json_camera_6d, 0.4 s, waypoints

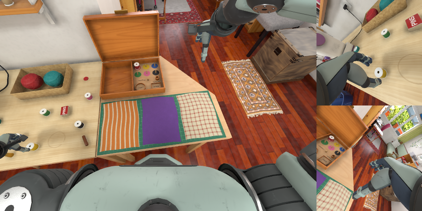R 145 -193 435, 0 47 88, 0 -88 47, 81, tips 13 -10 103, 18 89 104, 3 90 105, -11 90 102. L -560 162 531, 1 47 88, 79 54 -29, 50, tips 12 -8 104, 20 -70 105, 6 -71 106, -8 -34 56. Base. Head 0 62. Camera 1361, 0 -47 -88
{"right": {"position": [0.145, -0.193, 0.435], "rotation": [-1.000, 0.001, -0.001, -0.001, -0.884, 0.468], "gripper": 0.081, "thumb": [0.013, -0.010, 0.103], "index": [0.018, 0.089, 0.104], "middle": [0.003, 0.090, 0.105], "ring": [-0.011, 0.090, 0.102]}, "left": {"position": [-0.560, 0.162, 0.531], "rotation": [0.613, -0.700, 0.366, 0.790, 0.540, -0.290], "gripper": 0.050, "thumb": [0.012, -0.008, 0.104], "index": [0.020, -0.070, 0.105], "middle": [0.006, -0.071, 0.106], "ring": [-0.008, -0.034, 0.056]}, "base": [0.000, 0.000, 0.000], "head": [-0.001, 1.084]}

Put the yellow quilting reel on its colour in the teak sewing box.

{"right": {"position": [0.145, -0.193, 0.435], "rotation": [-1.000, 0.000, -0.002, -0.001, -0.884, 0.468], "gripper": 0.081, "thumb": [0.013, -0.010, 0.103], "index": [0.018, 0.089, 0.104], "middle": [0.003, 0.090, 0.105], "ring": [-0.011, 0.090, 0.102]}, "left": {"position": [-0.563, 0.181, 0.567], "rotation": [0.604, -0.702, 0.376, 0.797, 0.534, -0.284], "gripper": 0.050, "thumb": [0.012, -0.009, 0.104], "index": [0.020, -0.070, 0.105], "middle": [0.006, -0.070, 0.105], "ring": [-0.008, -0.034, 0.056]}, "base": [0.000, 0.000, -0.001], "head": [-0.001, 1.083]}
